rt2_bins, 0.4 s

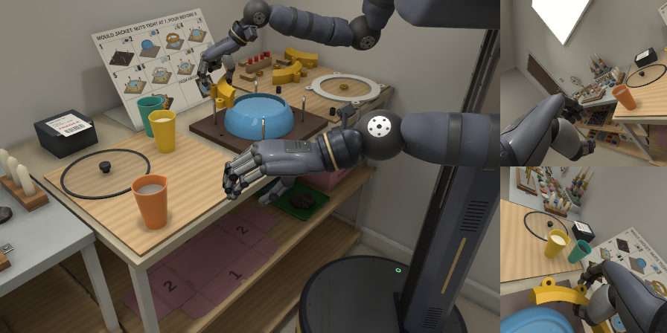R 553 -181 947, 6 1 -100, 98 20 6, 30, tips 15 23 123, 25 69 125, 7 68 125, -10 43 56, -22 41 51. L 374 354 992, 50 7 -87, -86 -11 -50, 44, tips 15 -18 124, 21 -76 125, 4 -77 125, -12 -77 121, -27 -78 109. Base. Camera 291 866 1396, 13 -82 -56, -99 -15 -1

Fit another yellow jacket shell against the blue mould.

0 128 128 118 126 129 126 214 128 127 128 128 128 128 128 128 128 128 128 128 128 128 128 128 128 128 128 128 128 139 128 128 128 128 128 128 128 128 128 128 128 128 128 128 128 128 128 128
